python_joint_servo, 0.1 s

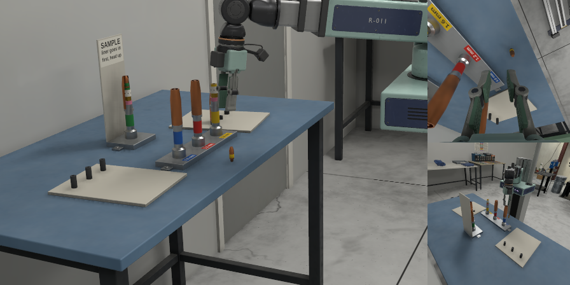R joints -31 97 30 30 3 -90 -26, 509 292 979, 8 11 -99, -85 53 -1, 26. Torso joints 651. Camera -205 1782 1388, 43 -85 -29, -90 -44 -5
arm.servo_j([-0.546, 1.694, 0.030, 0.030, 0.048, -1.569, -0.461])
arm.gripper.move(0.026)
torso.move(0.651)

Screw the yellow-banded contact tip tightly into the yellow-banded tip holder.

arm.servo_j([-0.617, 1.609, 0.039, 0.039, 0.017, -1.590, -0.733])
